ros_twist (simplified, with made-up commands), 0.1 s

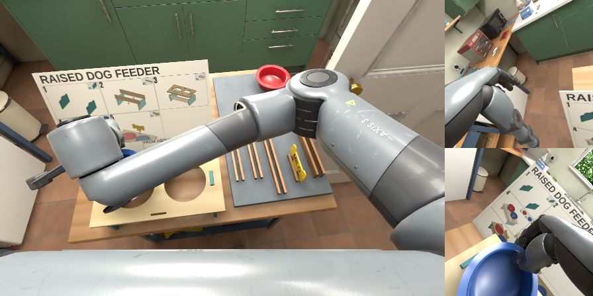R 357 254 172, 0 1 -100, 88 47 0, 0, tips 16 39 122, 24 53 124, 6 52 123, -13 38 59. L 468 501 333, 0 0 -100, -71 -70 0, 96, tips 17 13 122, 29 -106 123, 6 -107 125, -18 -107 121. Base. Head 0 60. Camera 117 0 625, 50 0 -86, 0 -100 0

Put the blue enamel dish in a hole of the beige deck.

right_twist: {linear: {x: -0.003, y: -0.002, z: -0.079}, angular: {x: -0.20, y: 0.14, z: 0.00}}
right_gripper: {position: 0.000}
right_thumb: {thumb_x: 0.000, thumb_y: 0.000, thumb_z: 0.000}
right_index: {index_x: 0.000, index_y: 0.000, index_z: 0.000}
right_middle: {middle_x: 0.000, middle_y: 0.000, middle_z: 0.000}
right_ring: {ring_x: 0.000, ring_y: 0.000, ring_z: 0.000}
left_twist: {linear: {x: 0.000, y: 0.000, z: 0.000}, angular: {x: 0.00, y: 0.00, z: 0.00}}
left_gripper: {position: 0.096}
left_thumb: {thumb_x: 0.000, thumb_y: 0.000, thumb_z: 0.000}
left_index: {index_x: 0.000, index_y: 0.000, index_z: 0.000}
left_middle: {middle_x: 0.000, middle_y: 0.000, middle_z: 0.000}
left_ring: {ring_x: 0.000, ring_y: 0.000, ring_z: 0.000}
cmd_vel: {linear: {x: 0.000, y: 0.000}, angular: {z: 0.00}}
head: {pan: 0.00, tilt: 0.00}
